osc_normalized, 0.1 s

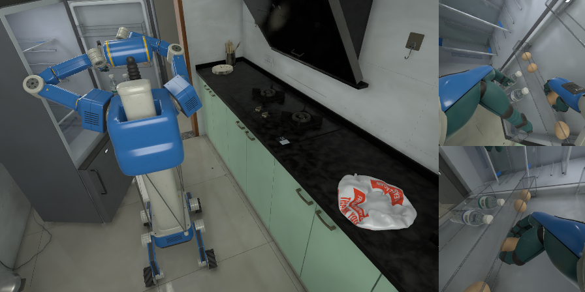R 635 56 389, 47 -40 -79, 54 83 -11, 36, tips 15 19 124, 21 67 125, 4 74 125. L 483 147 409, 68 -64 -36, -49 -76 43, 96, tips 15 12 123, 21 -106 124, 4 -106 125. Base. Camera -1224 -104 885, 79 -18 -58, -26 -96 -6

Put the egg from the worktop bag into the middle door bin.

[0.012, -0.007, -0.028, 0.008, 0.014, -0.001, 0.56, 0.000, 0.000, 0.000, 0.000, 0.000, 0.000, 0.000, 0.000, 0.000, 0.000, 0.000, 0.000, 0.000, 0.000, 0.000, -1.00, 0.000, 0.000, 0.000, 0.000, 0.000, 0.000, 0.000, 0.000, 0.000, 0.000, 0.000, 0.000]
